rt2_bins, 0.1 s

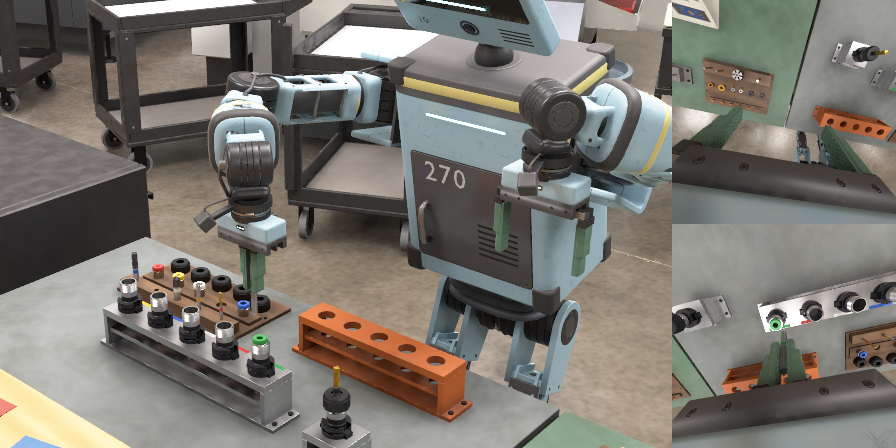R 559 -102 243, -2 0 -100, 0 -100 0, 9. L 457 357 401, 0 0 -100, 0 -100 0, 110. Base. Camera 1644 998 1021, -70 -59 -40, -65 76 0

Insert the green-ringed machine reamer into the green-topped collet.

0 129 131 127 128 128 128 255 128 128 128 128 128 128 0 128 128 128
